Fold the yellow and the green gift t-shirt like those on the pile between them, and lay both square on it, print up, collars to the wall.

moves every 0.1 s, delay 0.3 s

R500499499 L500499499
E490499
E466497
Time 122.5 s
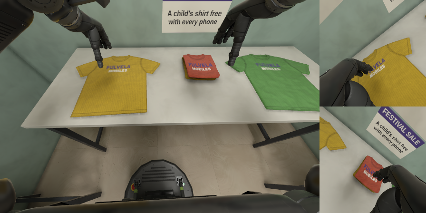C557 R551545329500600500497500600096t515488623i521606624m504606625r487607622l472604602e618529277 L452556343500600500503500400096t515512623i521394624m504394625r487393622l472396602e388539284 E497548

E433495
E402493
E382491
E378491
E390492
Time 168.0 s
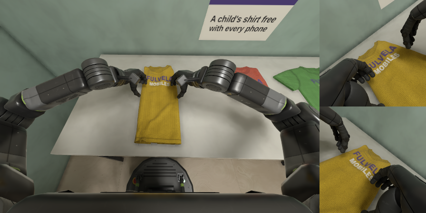C559 R520599332477597504474490596060t515509624i521584625m504584625r487585622l472587609e609578281 L481599334523597504471511405060t515491624i521416625m504416625r488415622l472413609e389571284 E500550

R497512500500501500500 L502512499500499501500
R497511499500502500500 L502511499500499501500
R499507499 L501507499
L501502499
hold
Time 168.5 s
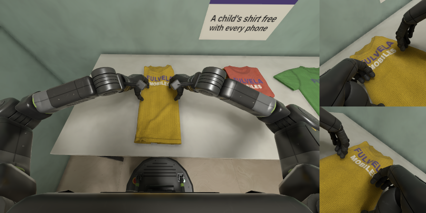C559 R518605332478597504477490597060t515509624i521584625m504584625r487585622l472587609e607582281 L483605333522598504473509404060t515491624i521416625m504416625r488415622l472413609e390574285 E500550

R500499499
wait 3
R500500499 L500500499
R499501499 L501502499
R499502499 L501503499
R499503499 L501502500
R500503499 L500502500
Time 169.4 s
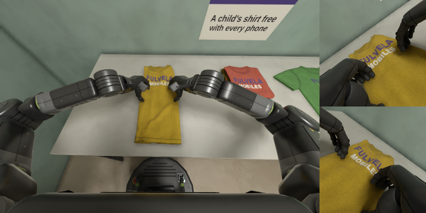C559 R518606332478597505477490597060t515509624i521584625m504584625r487585622l472587609e607583280 L483606333522598503473509404060t515491624i521416625m504416625r488415622l472413609e391574285 E500550

R499502499 L501502499
R499502500 L501502499
R499503500 L501502499
R500503499 L500503499
R500502499 L501503499
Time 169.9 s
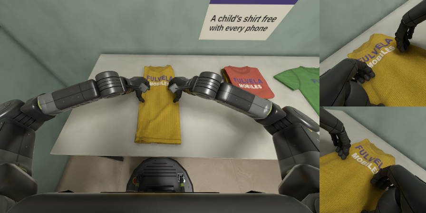C559 R518608332478597505477490597060t515509624i521584625m504584625r487585622l472587609e607583280 L484608333522598503473509404060t515491624i521416625m504416625r488415622l472413609e391575285 E500550

R500502499 L501502500
R499502499
R499502499 L500501499
R499503500
L500502499
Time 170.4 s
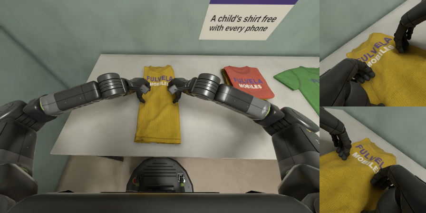C559 R518610333478597505477490597060t515509624i521584625m504584625r487585622l472587609e606584280 L484609333522598503473509404060t515491624i521416625m504416625r488415622l472413609e391576285 E500550

hold
hold
R500502499500500500500
Rt501501500
hold
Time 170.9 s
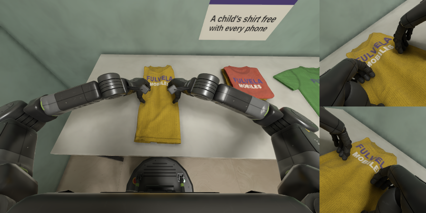C559 R517610333478597504477491597060t515509624i521584625m504584625r487585622l472587609e606584280 L484609334522598503473509404060t515491624i521416625m504416625r488415622l472413609e391576285 E500550

hold
Lt501500501
Rt500501501
R499502499500500499500 L500502500499500500500
R499502499498500499500 L500502500498500500500
R499503500497499499500 L501502500497500501500
R500502500496499499500 L501502500497501501500
R500502499 L501501499497501501500
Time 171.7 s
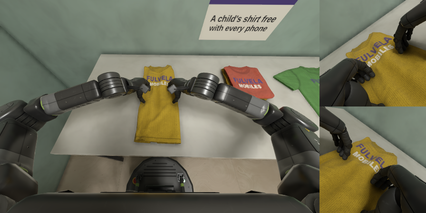C559 R517610333479598502477493597060t515509625i521584625m504584625r487585622l472587609e606584281 L484609334521598501473507404060t515491625i521416625m504416625r488415622l472413609e392576285 E500550

L500501499t500499499i500502500m500501500r500504500l500504500
Rt500501499i500498500m500499500r500496500l500496500 Lt500494499i500505500m500502500r500506500l500506500
R500503499t500506499i500496500m500498500r500494500l500494500 L500502499t500492499i500506500m500503500r500506500l500506500
Rt500508499i500495500m500497500r500494500 Lt500494500m500503500r500506500l500505500
Rt500506500i500496500m500496501r500495500l500496500 L500502498i500503500m500504500r500506500l500505500
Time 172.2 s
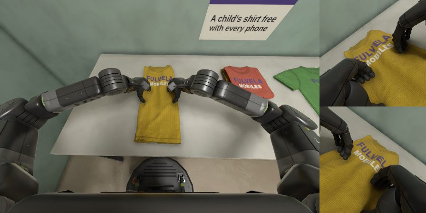C559 R517610333479598499476496597059t515510625i521583625m504584625r487583622l472584609e605583282 L484610334520598497472503404055t516488624i521419625m504417625r488419622l472418609e393575286 E500550

Rt500503500i500497500m500496501r500495500l500496500 Li500502500r500506500l500504500
R500503498i500497500m500496501r500495500l500495500 Lt499500500i500502500m500503500r500506500l500504500
Rm500496500r500495500 L500503499m500502500
Rl500497500 Li500501500m500502500r500504500l500502500
Ri500499500m500497500r500497500
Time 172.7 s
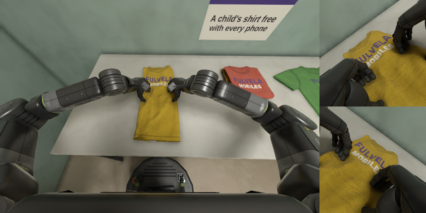C559 R517610333479598500476495597048t516516624i521578625m504581625r488576622l472577609e605583282 L484610334520598498472504404047t516484624i521423625m504422625r488425622l472424609e393575286 E500550

Rt499500500 Ll500501500
Rl500499500 Li500501500
Rm500498501 Lr500502500l500501500
Rr500499500l500499500
Rt500504500i500497500m500497501 Lt500495500i500503500m500502500
Rt501516498i500491499m500494500r500499500l500499500 Lt500484498i500508499m500505500r500502500
R500503498500500500500t502528493i500485497m500490498r500498500l500499500 L500503498500499500500t502471493i500514497m500508498r500503500l500501500
Rt503532490i500482496m500488498r500496500l500497500 Lt502467490i500517496m500511498r500504500l500503500
R500503497t502524491i499485496m500488498r500495500l500494500 L500502497500500500500t502475491i500515496m500511498r500506500l500506500
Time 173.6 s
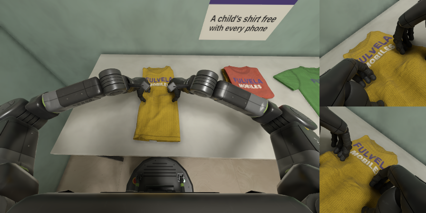C559 R517610333479598500476495597043t515518624i521574625m504577625r488572622l472573609e605583282 L484610334520598498472504404043t516483624i521426625m504424625r488428622l472427609e393575286 E500550

R500503497500500500500t501514495i499489497m500490499r500494500l500493500 L500503497500500499500i499511498m500509499r500507500l500507500
Rt501512495i499488496m500492499r500494500l501493500 L500503498t501487495i499513497m500508499r500507500l500507500
R500504498500501500500t501514494i500486496m500493499r500494500l501494500 L500503498500500500500t501486494i499514496m500508498r499506500l501505500
Rt502515494i500485496m500493499r500495500l500495500 L500503498500500500500t502483493i500515495m500508498r499506500l501505500
R500504498500500501500t502516493r500496500 Lt502482492m500508498r500505500l500504500
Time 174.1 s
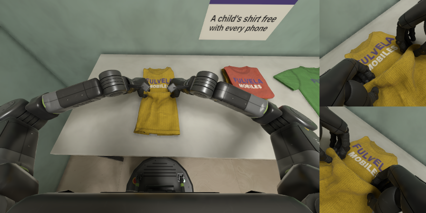C559 R517610333479598501476494597004t517543619i520561624m505563623r488565622l472567609e606584281 L484610334521598500473506404005t517457619i521439624m504436623r488435621l472434609e392576286 E500550

R500504498500500501500t502517492i499484494m500492498r500496500l500497500 L500503498500499500500t502481492i499516495m501508498r500504500l500503500
Rt502518492i499483494m500492498r500496500l500497500 L500504498501499500500t501481491i499517494m501508497r500504500l500502500
R500504498500501500500 Lt501480491i499518494m501509497r500504500l500502500
R500504497501501500500t502519491i500482494m500492498 L499503498500500499500t501479490r500504500l500503500
Rt502520490i500481493m500491497r500497500l500498500 L499503498500500499500i499518493m500509497r501504499
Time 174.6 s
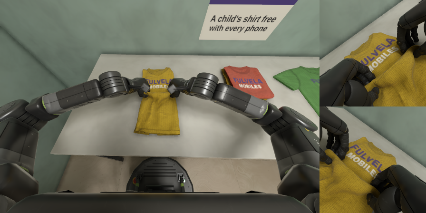C559 R517610333478598503477491597002t517543620i520561625m504560624r488558621l472559609e606584281 L484610334521598502473508404003t517458621i521440625m504440624r487442621l472441609e392576286 E500550

R501504498500500500500 Lt501478490i499519493m500509497l500502500
Rt502521490 L500504498500499500500r500504499
R501504498r500498500 Lt501477489m501509496r500503499l500501500
Ri500481493 Li497520492m501510496l500502500
Rm501491497l500499500
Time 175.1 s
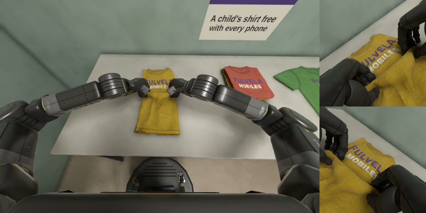C559 R517610333478597506477489597002t517543620i520560625m504559624r488556622l472557609e606585280 L484610334522598504473509404003t518458621i523440626m504441625r488444621l472444609e392577285 E500550

Lt501476488
Rt502522489i499480492r500498499
Rm500491496 Li499521492
hold
Rr500498500 Lm500510496
hold
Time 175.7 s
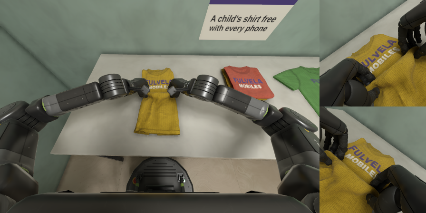C559 R517610333478597506477489597002t518542621i522560626m504559625r488555622l472555609e606585280 L484610334521598504473510404002t518458621i520440626m505442625r488445621l472446609e392577285 E500550

Lt502475488
Ll500501500
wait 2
R501500498m501491497 L499500498i502522492m501510496
R501497499l500499500 L499497498
R501494499498500500500 L499495499i502522491
R501492499t501523489m500490496 L499493499499500500500t502474487m500511495l500501500
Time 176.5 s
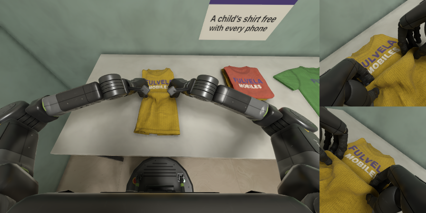C559 R517610333478597505477490597002t518542621i522560626m504559625r487553622l472555609e606584280 L484609334521598504473510404002t517459622i518440626m504442625r488446620l472447609e392577285 E500550

R501491499499501500500 L499491499i501522491r500501500
R501490500i497480492r500499500 L499490499499500500500t502473487
R500485500t501524489i497479492l501499500 L499486500r500501500
R500480500 L499481500500499499500m501511495r500502500
R501477499m501490495r500499500 L500478500501499499500
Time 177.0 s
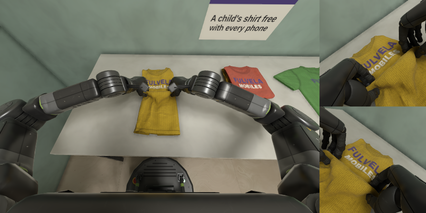C559 R517606333478598503478492597002t517542621i520560626m504558625r488552622l472554609e606583281 L484606333521598502473508404002t516459622i516441626m504443626r488447620l472448609e392575285 E500550

R501477499501500501500t503525487i502478491m501489495l500499500 L500477499501499500500i504523491
R501478499501501501500i502477491r500499500 L500478499501499500500t503473486r500502499l500501500
R501478500 L500478499
R500478500501501500500 L499478500501500500500e500487504
R500477500 L499477500501500500500
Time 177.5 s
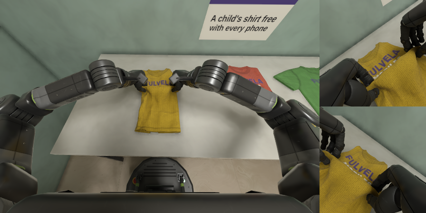C559 R518595333477597505479490597001t516543622i517560626m504558626r488551622l473553609e606578284 L484595334522597504475510404001t516459622i516441626m504443626r488449620l472448609e392571288 E500550

R501478499501500500500 L499478500501499500500
R501478500501501500500r500499500 L500478499501499499500
R501478500501501500500 L500478499
R501478500501501501500 L499478500501499500500
R501477499 L499477500
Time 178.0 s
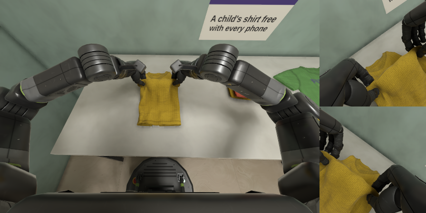C559 R518585333478597506480489597001t516543622i516560626m504558626r488551622l473553609e605572287 L483585334523597505476511404002t516459622i516441626m504443626r488449620l472449609e393565290 E500550

R501477499501500500500 L500477500501499500500
R500476500502500500500 L500476500502500500500
R500476500502501500500 L499477500502500500500
R500476501m500489495 L499476500502499500500
R501476501501501500500 L500475501
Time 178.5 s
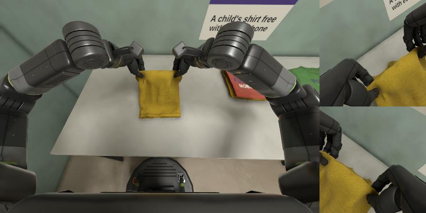C559 R518574334477597509480487597001t516543622i516560626m504558626r488550622l473553609e603566290 L483574334523597508477513404002t516459622i516441626m504443626r488449620l472449609e394560292 E500550

R501476501502501500500l500499500 L500476501501499500500e503486504
R501476500 L500476501502499500500e502485503
R501475500502501501500 L499476500502499499500
R501476501 L499476501
R500476501502501500500 L500476501501499500500
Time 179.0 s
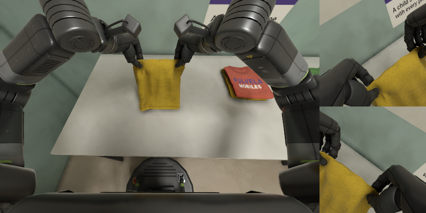C559 R518561335477597512482484597001t516543622i516560626m503558626r488550622l472552609e601559293 L483561335523597511478516404002t516459622i516441626m504443626r488449620l472449609e396553294 E500550

R500476501e494488505 L500476501502499500500
R501475500502501500500e493489505 L500475500502499500500
R501476500 L499475500502499500500
R501475501502501500500 L499476501502499500500
R501478501502501500500 L499478501
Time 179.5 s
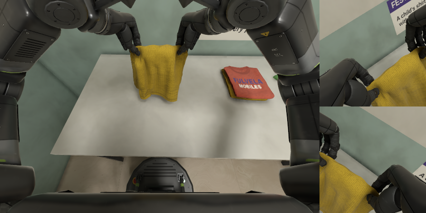C559 R518550336477596514483481597001t516543622i516560626m503558626r488550622l472552609e599553296 L483550336524596514480519404002t516459622i516441626m504443626r488449620l472449609e398547296 E500550

R500485500 L500485500501500500500
hold
hold
hold
hold
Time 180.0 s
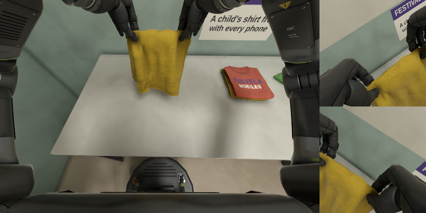C559 R518541336477596517484479597001t516543622i516560626m503558626r488550622l472552609e597547297 L483541337524596516480521404001t516459622i516441626m504443626r488449620l472449609e400542297 E500550

hold
hold
hold
hold
hold
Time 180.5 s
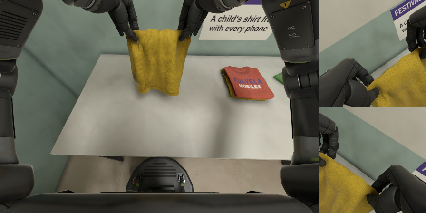C559 R518541336477596517484479597001t516543622i516560626m503558626r488550622l472552609e597548297 L483541337524596516480521404001t516459622i516441626m504443626r488449620l472449609e400542297 E500550

hold
hold
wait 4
B500497500
B500491500
B500483500
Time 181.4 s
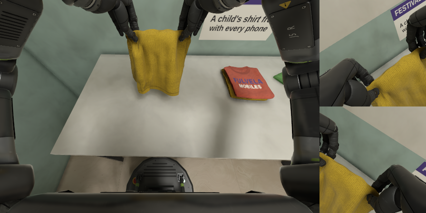C559 R518542336477596517484479597001t516543622i516560626m503558626r488550622l472552609e597548297 L483542337524596516480521404001t516459622i516441626m504443626r488449620l472449609e400542297 E500550

B500474500
B500466500
B500458500
B500453500
B500447500
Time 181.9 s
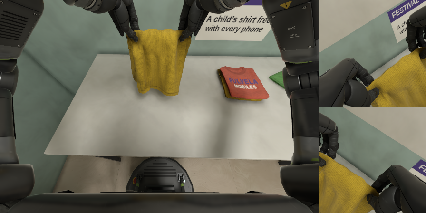C559 R519542336477596517484479597001t516543622i516560626m503558626r488550622l472552609e598548297 L484542337524596516480521404001t516459622i516441626m504443626r488449620l472449609e401542297 E500550

B500442500
B500438500
B500436500
B500434500
B500432500
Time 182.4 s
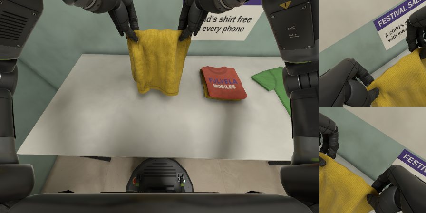C559 R518542336477596517484479597001t516543622i516560626m503558626r488550622l472552609e593548297 L483542337524596516480521404001t516459622i516441626m504443626r488449620l472449609e397542297 E500550

B500432500
B500434500
B500435500
B500439500
B500444500
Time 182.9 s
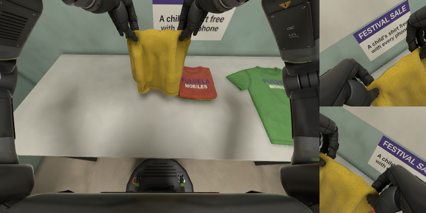C559 R518542336477596517484479597001t516543622i516560626m503558626r488550622l472552609e593548297 L483542337524596516480521404001t516459622i516441626m504443626r488449620l472449609e396542297 E500550

B500448500
B500454500
B500461500
B500467500
B500475500
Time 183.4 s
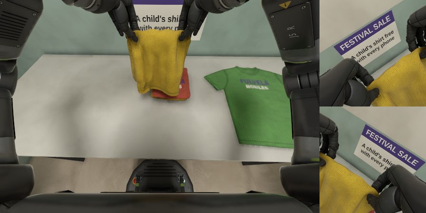C559 R518542336476596517484479597001t516543622i516560626m503558626r488550622l472552609e596548297 L483541337524596516480521404001t516459622i516441626m504443626r488449620l472449609e399542297 E500550

B500484500
B500492500
hold
hold
hold
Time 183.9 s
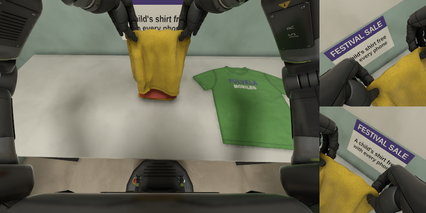C559 R518542336476596517484479597001t516543622i516560626m503558626r488550622l472552609e595547297 L483541337524596516480521404001t516459622i516441626m504443626r488449620l472449609e398542296 E500550

hold
hold
R501499499
hold
hold
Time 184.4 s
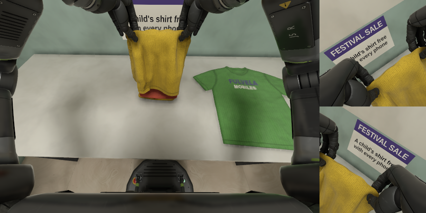C559 R518542336477596517484479597001t516543622i516560626m503558626r488550622l472552609e597548297 L483542337524596516480521404001t516459622i516441626m504443626r488449620l472449609e400542297 E500550

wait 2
R501499508501500500500 L500499509501500500500
R501499518502501500500 L501499519502500500500
R501499525502502500500 L502500525502500500500
R502499525502502500500 L501500526502500500500
R502498524503501500500 L501499525503500500500
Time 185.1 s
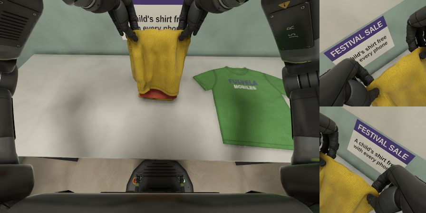C559 R518542339477596518484478596001t516543622i516560626m503558626r488550622l472552609e596548297 L483541340524596517480522404001t516459622i516441626m504443626r488449620l472449609e400543297 E500550

R501498524503501500500 L501498524503500500500
R501499524503501500500 L501499524503500500500
R501499524503502500500 L501499525503500500500
R501499524503502500500 L501499525
R501498524503502500500 L502499525502500500500
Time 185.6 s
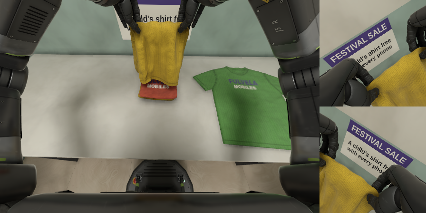C559 R519542353477595522486475596001t516543622i516560626m503558626r488550622l472552609e594548298 L484542354524595520480525405001t516458622i516441626m504443626r488449620l472449609e404544299 E500550

R502498524503501500500 L501499525503500500500
R502498523503501500500 L501499524503500500500
R501499523503501500500 L501499524503500500500e508499504
R501499522503502500500 L501499523503500500500e507499503
R501500520 L501500521503500500500
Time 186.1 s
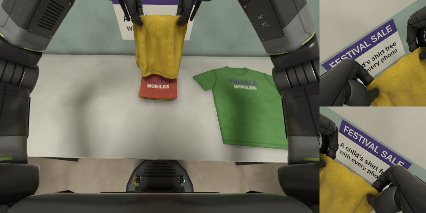C559 R520542366478594526488471595001t515543622i516560626m503558626r488550622l472552609e592548299 L485542367524594524479529406001t516458622i516441626m504443626r488449620l472449609e409545301 E500550

R501500518503501500500e493504503 L501500518503499500500
R501501517e493505503 L500501517
R501502516502501500500 L500501516502499500500
R501501516503501500500 L500501515503500500500
R501501516 L501502515503499499500
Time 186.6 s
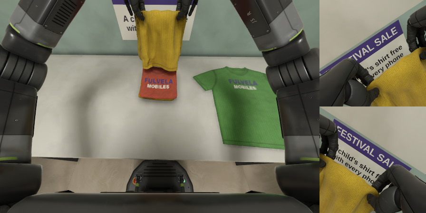C559 R520542376479593530490467594001t515543622i516561626m503558626r488550622l472552609e588549301 L486542378524593527480532408001t516458622i516441626m504443626r488449620l472449609e413545303 E500550

R501501515502501500500 L501502515
R501501515502501500500 L501501516502499500500
R501501515503500500500 L500501516503499500500
R501501515503500500500 L500501515
R501501516503501500500 L500502515502500500500
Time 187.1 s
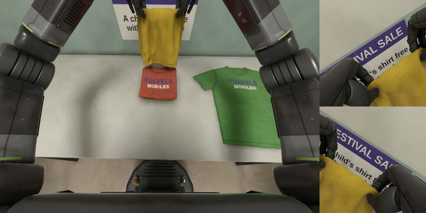C559 R521544385479592533491464593001t515543622i516561626m503558626r488550622l472552609e585549302 L486544387525592530481535408001t516458622i516441626m504443626r488449620l472449609e417546305 E500550

R501501516 L500501516503500500500
R501501515502501500500 L501501516503499500500
R501501514502501500500 L500501514
R501500508 L500500508502499500500
R500499502
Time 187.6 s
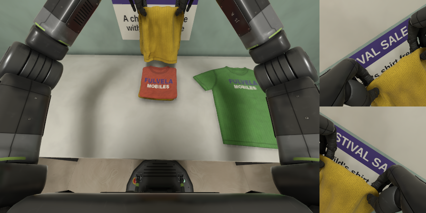C559 R521545394480591537492461592001t515543621i516561626m503558626r488550622l472552609e581548303 L487545396524591535481540410001t516458622i516441626m504443626r488449620l472449609e421546306 E500550

hold
L499498499500500500500
hold
R501499499
hold
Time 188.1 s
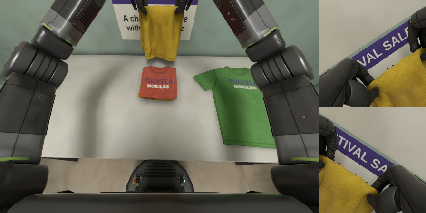C559 R521545397480590538492460591001t515543621i516561626m503558626r488550622l472552609e580548304 L487545399524590536482541411001t516458622i516441626m504443626r488449620l472449609e423546307 E500550

hold
hold
hold
hold
hold
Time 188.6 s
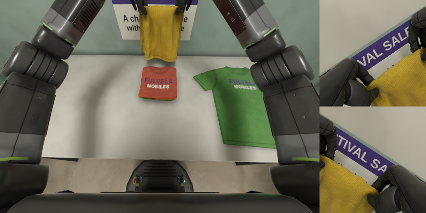C559 R521545397480590538492460591001t515543621i516561626m503558626r488550622l472552609e580548304 L487545399524590536482541410001t516458622i516441626m504443626r488449620l472449609e423546307 E500550

hold
hold
hold
hold
hold
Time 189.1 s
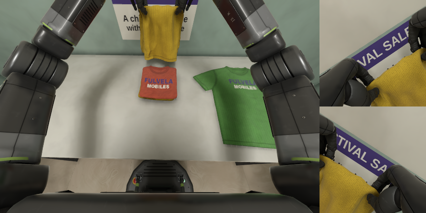C559 R521545397480590538492460591001t515543621i516561626m503558626r488550622l472552609e580548304 L487545399524590536482541410001t516458622i516441626m504443626r488449620l472449609e423546307 E500550

hold
hold
hold
hold
hold
